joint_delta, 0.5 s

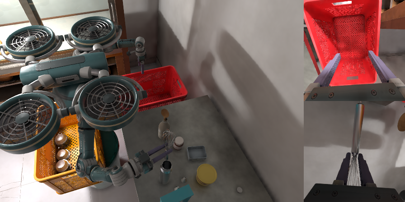R joints -27 46 72 105 -68 63 137, 318 -452 396, 96 26 -7, -26 97 0, 21. L joints 64 48 -57 78 70 -99 24, 397 295 160, 0 0 -100, 0 100 0, 80. Torso joints 556. Camera 146 -770 1192, 18 58 -80, 96 -29 1

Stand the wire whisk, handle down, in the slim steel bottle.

R506500496459504510463479
